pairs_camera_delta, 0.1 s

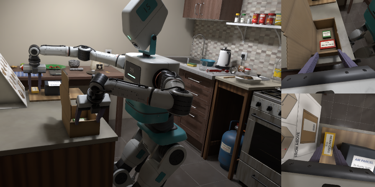R -686 -29 1672, -15 91 39, 90 -4 44, 43. L -236 119 1143, -32 60 73, 90 -6 44, 84. Base. Camera 1385, 9 -96 -28

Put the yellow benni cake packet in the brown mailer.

R: position x=+4 y=-42 z=-13 rotation rx=-0.1 ry=-0.3 rz=+1.1 grip=-2 | L: position x=+0 y=+9 z=+2 rotation rx=-1.2 ry=+0.0 rz=-0.1 grip=+1 | base forward=+0 left=+0 turn_left=+0.0
